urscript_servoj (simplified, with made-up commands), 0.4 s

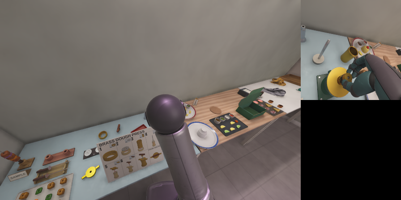R joints -41 34 -35 114 -10 6 44, 543 59 164, -1 -1 -100, 95 -31 -1, 16, tips 24 32 124, 23 66 125, 5 61 124, -10 40 58, -21 40 53. Torso joints 680. Base. Camera 26 158 825, 77 4 -63, 5 -100 0
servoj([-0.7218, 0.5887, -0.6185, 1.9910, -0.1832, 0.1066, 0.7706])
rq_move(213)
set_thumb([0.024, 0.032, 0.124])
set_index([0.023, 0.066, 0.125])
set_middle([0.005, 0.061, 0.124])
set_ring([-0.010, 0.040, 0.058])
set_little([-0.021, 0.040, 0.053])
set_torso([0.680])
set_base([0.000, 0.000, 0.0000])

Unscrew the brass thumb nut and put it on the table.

servoj([-0.1294, 0.4875, -0.0371, 2.0163, -0.4246, -0.0071, 0.4412])
rq_move(251)
set_thumb([0.017, 0.064, 0.109])
set_index([0.021, 0.048, 0.119])
set_middle([0.005, 0.048, 0.118])
set_ring([-0.011, 0.042, 0.056])
set_little([-0.021, 0.041, 0.052])
set_base([0.000, 0.000, 0.0007])
